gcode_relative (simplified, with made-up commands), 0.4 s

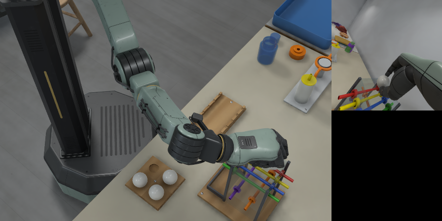R 522 -635 998, 50 0 -87, 87 1 50, 22, tips 20 28 148, 20 84 150, 8 53 80, -13 50 72. Base. Camera 217 -1129 1903, 5 59 -80, 100 -9 -1

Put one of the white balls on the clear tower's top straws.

G91 G1 X0.0 Y-0.2 Z-24.3 A0.0 B0.0 C0.0 S6.4
